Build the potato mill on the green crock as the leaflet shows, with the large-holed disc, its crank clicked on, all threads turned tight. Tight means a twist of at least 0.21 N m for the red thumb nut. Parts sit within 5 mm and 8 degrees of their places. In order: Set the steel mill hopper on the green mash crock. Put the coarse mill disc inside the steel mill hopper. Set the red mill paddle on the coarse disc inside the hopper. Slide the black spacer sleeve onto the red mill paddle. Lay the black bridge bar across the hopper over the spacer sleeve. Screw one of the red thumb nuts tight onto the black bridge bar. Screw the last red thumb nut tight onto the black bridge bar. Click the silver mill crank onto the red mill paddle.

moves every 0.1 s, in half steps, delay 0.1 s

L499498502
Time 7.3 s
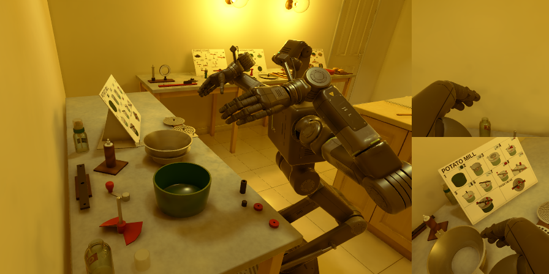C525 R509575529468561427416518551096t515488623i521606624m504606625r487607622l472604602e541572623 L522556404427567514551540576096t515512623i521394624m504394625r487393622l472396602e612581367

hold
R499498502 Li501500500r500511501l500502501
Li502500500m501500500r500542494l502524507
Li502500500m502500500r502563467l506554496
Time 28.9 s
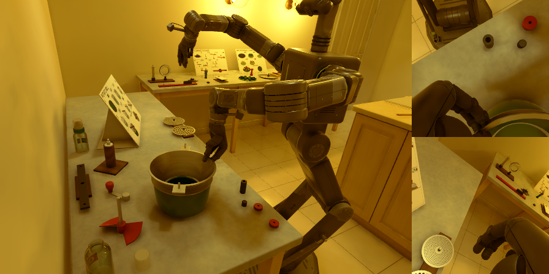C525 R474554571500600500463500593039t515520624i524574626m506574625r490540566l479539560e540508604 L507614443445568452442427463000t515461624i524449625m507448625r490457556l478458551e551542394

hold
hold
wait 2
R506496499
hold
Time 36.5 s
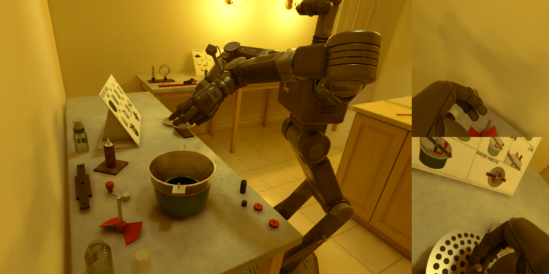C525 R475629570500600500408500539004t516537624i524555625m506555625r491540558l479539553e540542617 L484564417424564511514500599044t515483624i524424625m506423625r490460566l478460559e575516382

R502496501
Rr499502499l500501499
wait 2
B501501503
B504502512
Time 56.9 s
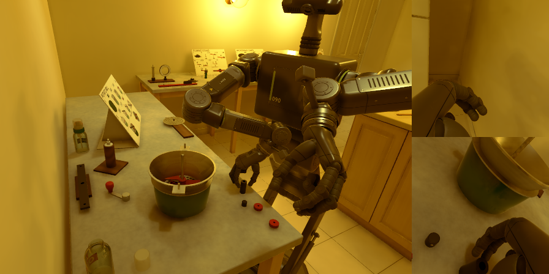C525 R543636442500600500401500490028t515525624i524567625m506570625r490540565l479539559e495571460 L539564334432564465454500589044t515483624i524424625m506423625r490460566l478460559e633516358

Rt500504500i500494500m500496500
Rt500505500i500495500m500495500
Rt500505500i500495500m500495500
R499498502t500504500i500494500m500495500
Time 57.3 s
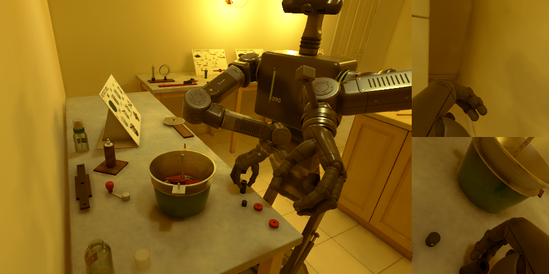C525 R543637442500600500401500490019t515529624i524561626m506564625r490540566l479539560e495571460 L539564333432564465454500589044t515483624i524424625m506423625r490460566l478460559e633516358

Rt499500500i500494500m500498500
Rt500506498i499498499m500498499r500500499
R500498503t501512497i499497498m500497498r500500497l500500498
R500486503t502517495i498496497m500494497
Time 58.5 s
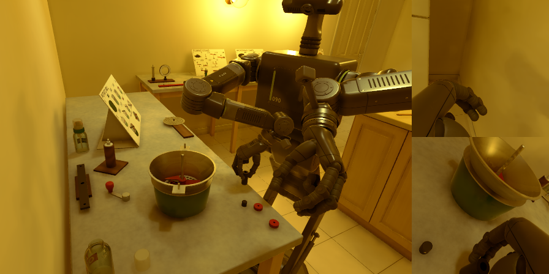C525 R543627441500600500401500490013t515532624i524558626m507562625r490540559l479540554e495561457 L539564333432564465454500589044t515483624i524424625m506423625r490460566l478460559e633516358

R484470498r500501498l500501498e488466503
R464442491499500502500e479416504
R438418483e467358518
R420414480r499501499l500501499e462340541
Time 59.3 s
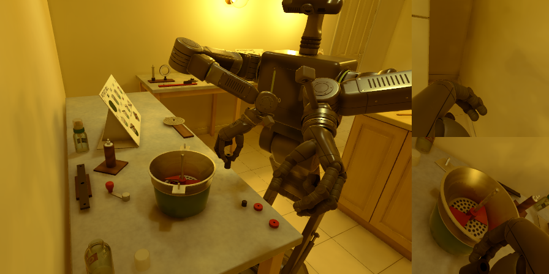C525 R523605436499600500401499490013t515532624i524558625m507561625r490542556l478542551e484528469 L539564333432564465454500589044t515483624i524424625m506423625r490460566l478460559e633516358

R400406473e477426590
R403408473499500502500e481452583
R404416475
R410426477500500503500
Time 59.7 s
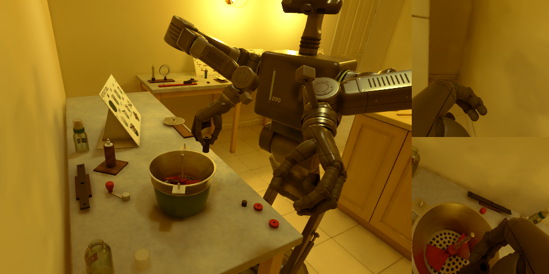C525 R505589431498600500401498490013t515532624i524558625m507561625r490542556l478542551e479513487 L539564334432564465454500589044t515483624i524424625m506423625r490460566l478460559e633516358

R428464483
R450500487
R475516496499500502500
hold
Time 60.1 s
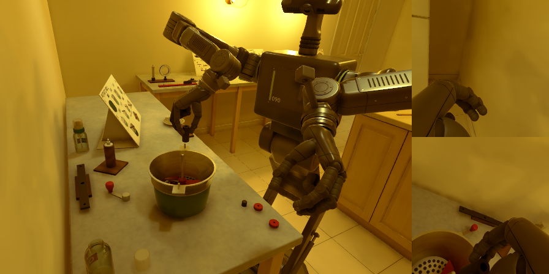C525 R488579426498600500401498490013t515532624i524558625m507561625r490542556l478542551e477511495 L538564334432564465454500589044t515483624i524424625m506423625r490460566l478460559e633516358

hold
R502498504
R500498503
R499506502
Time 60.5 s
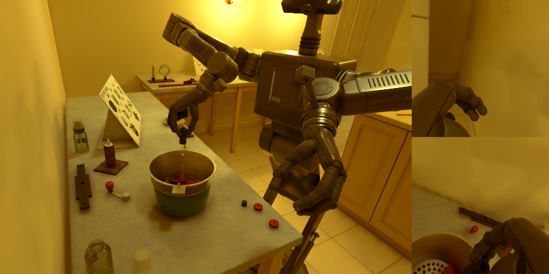C525 R487580425497600500401497490013t515532624i524558625m507561625r490542556l478542551e476512495 L539564334432564465454500589044t515483624i524424625m506423625r490460566l478460559e633516358

R500522500504500498500
R502536501
R502540501504500498500
R503536502501500498500
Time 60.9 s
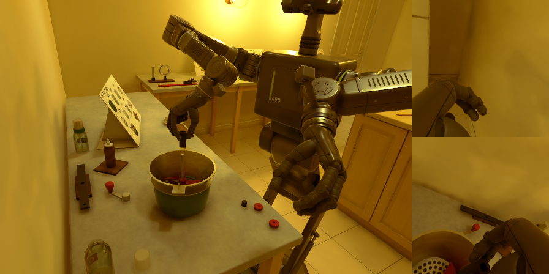C525 R487584425498600502401498490013t515532624i524558625m507561625r490542556l478542551e476514493 L538564333432564465454500589044t515483624i524424625m506423625r490460566l478460559e633516358

R500528503
R502522504
R500516503
R500510503
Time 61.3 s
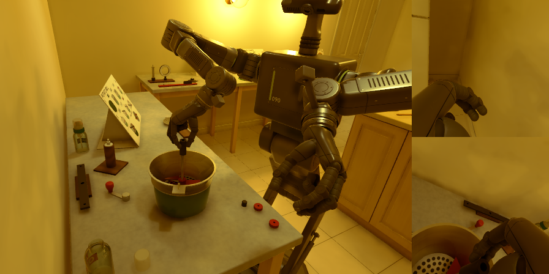C525 R487590425499600502401499490013t515532624i524558625m507561625r490542556l478542551e475517492 L539564334432564465454500589044t515483624i524424625m506423625r490460566l478460559e633516358

hold
R500500503
hold
hold
R500522503
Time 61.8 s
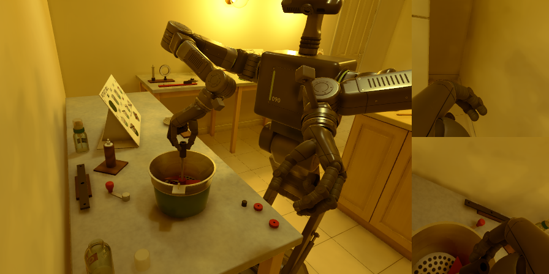C525 R487592425499600502401499490013t515532624i524558625m507561625r490542556l478542551e475518491 L539564333432564465454500589044t515483624i524424625m506423625r490460566l478460559e633516358

R500546503
R500562503
R500560503
R500560503
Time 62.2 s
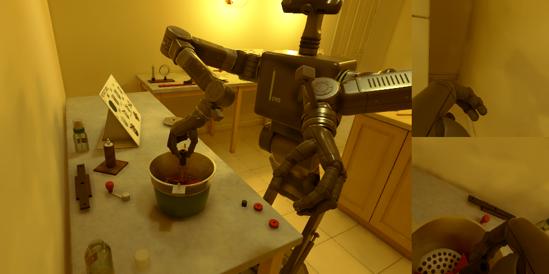C525 R487601425499600502401499490013t515532624i524558625m507561625r490542556l478542551e474522489 L538564333432564465454500589044t515483624i524424625m506423625r490460566l478460559e633516358

R500558503
R500550503
R500538503
R500520503
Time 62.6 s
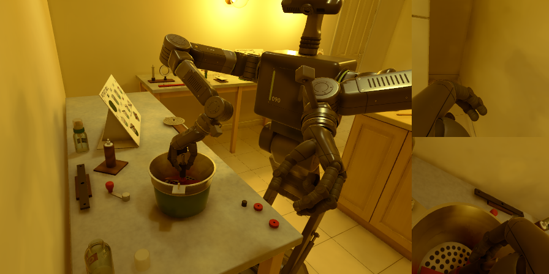C525 R487612425499600502401499490013t515532624i524558625m507561625r490542556l478542551e474529486 L538564334432564465454500589044t515483624i524424625m506423625r490460566l478460559e633516358

hold
hold
hold
hold
hold
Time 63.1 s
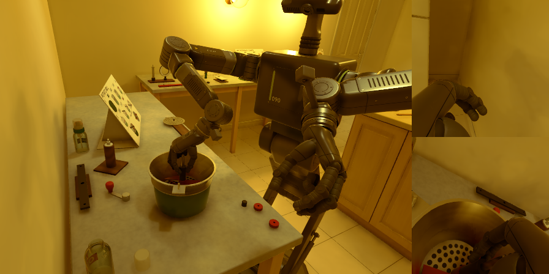C525 R487613425499600502401499490013t515532624i524558625m507561625r490542556l478542551e474531486 L539564334432564465454500589044t515483624i524424625m506423625r490460566l478460559e633516358

R499496504
hold
hold
Rt503514496m499492497r500501500
hold
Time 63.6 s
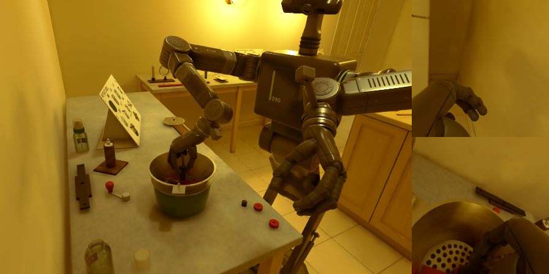C525 R487613425499600502401499490013t515532624i524558625m507561625r490542556l478542551e474531486 L539564333432564465454500589044t515483624i524424625m506423625r490460566l478460559e633516358

hold
Rt500507498i499497499m500497499
Rt499500500i500499500m501501500r500499500
Rt499499500i500501500m501502500
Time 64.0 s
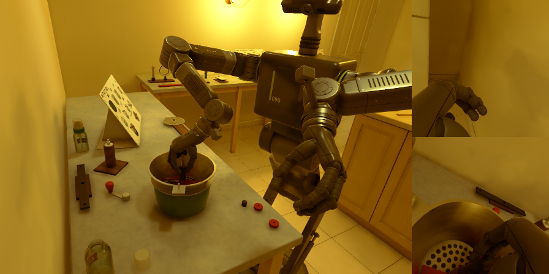C525 R487613425499600502401499490013t517531624i524558625m506561625r490543556l478542551e474531486 L539564333432564465454500589044t515483624i524424625m506423625r490460566l478460559e633516358

R500494503t499499500i500501500m500502500
R500474503t500498500i500502500m500502500e504480501
R500450503t500498500i500503500m500503500
R502426501t500492500i500510500m500508500r500500503l500499503
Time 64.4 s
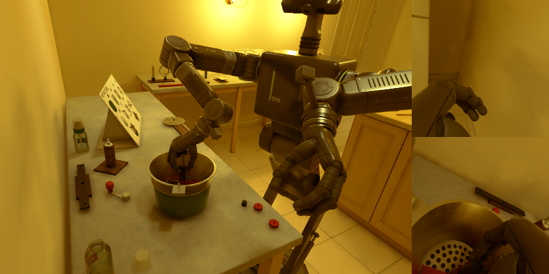C525 R487612425499600502401499490018t516529625i524560626m506563625r490542556l478542551e474529486 L538564333432564465454500589044t515483624i524424625m506423625r490460566l478460559e633516358

R500416503i500511500m500508500r500499503
R500412503t499495500r500499507l501498506
R500422503t499498500l500499504
R500450503l500500503
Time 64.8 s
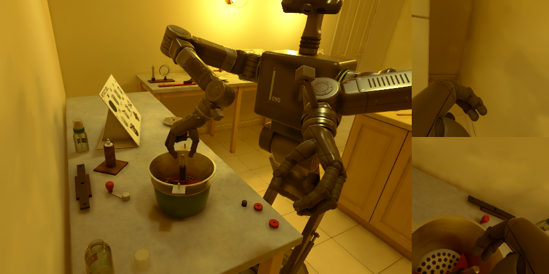C525 R487597425499600502401499490034t516522625i524571626m507572625r490541560l478540554e475520490 L539564334432564465454500589044t515483624i524424625m506423625r490460566l478460559e633516358

R500480503i499501500r500500502l500500502
Rr500500502
hold
Rr500500502l501500501
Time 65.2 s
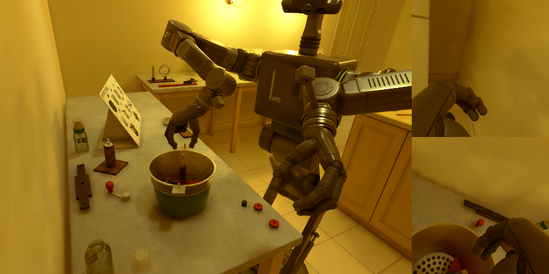C525 R487591425499600502401499490036t515521625i524572626m507572625r490541564l478540558e475517492 L539564333432564465454500589044t515483624i524424625m506423625r490460566l478460559e633516358

R500498503
hold
Rt500496501i500505501m499496498
Rt500486502i498516502m499483487
Rt500475500i495526500m499474469
Rt500473498i493526497m500477460
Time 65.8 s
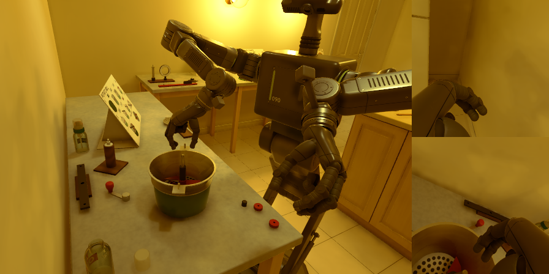C525 R487591425499600502401499490042t515516626i523579627m506565621r490541566l479540559e475517491 L539564334432564465454500589044t515483624i524424625m506423625r490460566l478460559e633516358

Rt500480497i494516496m501489468l500499501
Rm501497483
hold
Rm500501495
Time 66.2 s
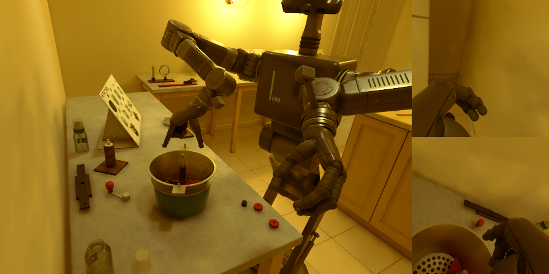C525 R487591425499600502401499490070t515489623i516605624m506543579r490541566l479539560e475517491 L539564333432564465454500589044t515483624i524424625m506423625r490460566l478460559e633516358

hold
B500498500
B498490500
B496475499
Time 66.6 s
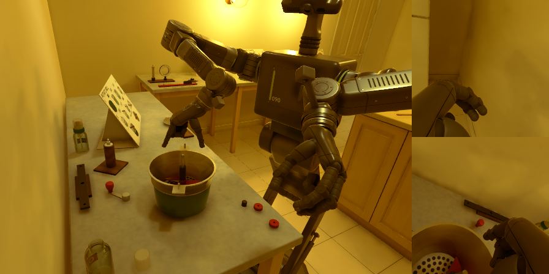C525 R487591425499600502401499490072t515488623i515605624m506544574r490541566l479539560e475517492 L539564334432564465454500589044t515483624i524424625m506423625r490460566l478460559e633516358

B493462499
B492456499
B493462499
B496475499
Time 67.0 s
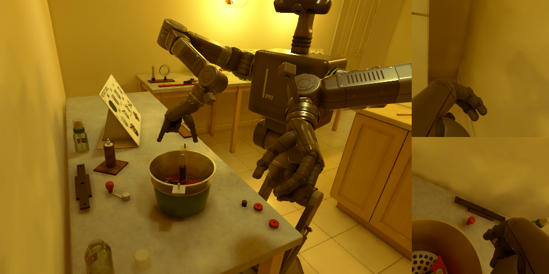C525 R480591437499600502400499490072t515488623i515605624m506544574r490541566l479539560e468517504 L531564345432564465454500589044t515483624i524424625m506423625r490460566l478460559e625515369

hold
hold
hold
hold
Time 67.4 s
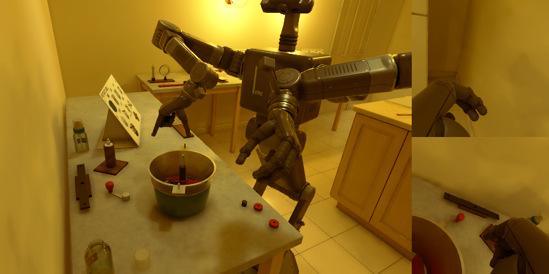C525 R476591443499600502400499490072t515488623i515605624m506544574r490541566l479539560e465517508 L527564351432564465454500589044t515483624i524424625m506423625r490460566l478460559e623516375

hold
hold
hold
hold
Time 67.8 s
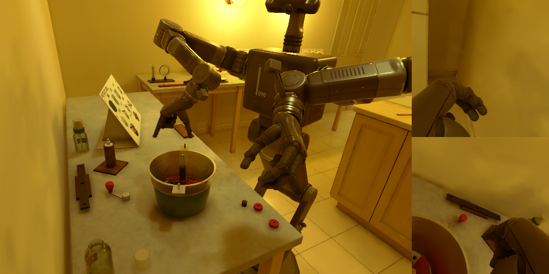C525 R476591442499600502400499490072t515488623i515605624m506544574r490541566l479539560e465517509 L527564350432564465454500589044t515483624i524424625m506423625r490460566l478460559e622515374

hold
hold
hold
hold
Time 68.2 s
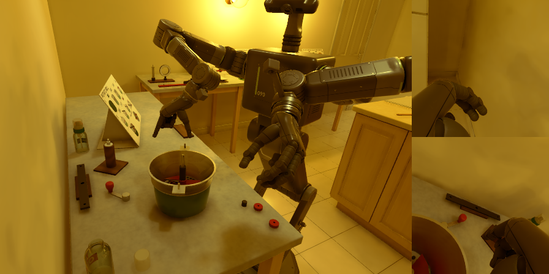C525 R477591442499600502400499490072t515488623i515605624m506544574r490541566l479539560e465517508 L528564350432564465454500589044t515483624i524424625m506423625r490460566l478460559e622516375

hold
hold
hold
B501508500
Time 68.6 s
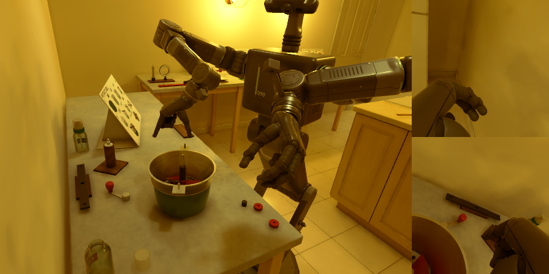C525 R477591442499600502400499490072t515488623i515605624m506544574r490541566l479539560e465517508 L527564350432564465454500589044t515483624i524424625m506423625r490460566l478460559e622516375

B504522501
B506536501
B507542502
B506542502
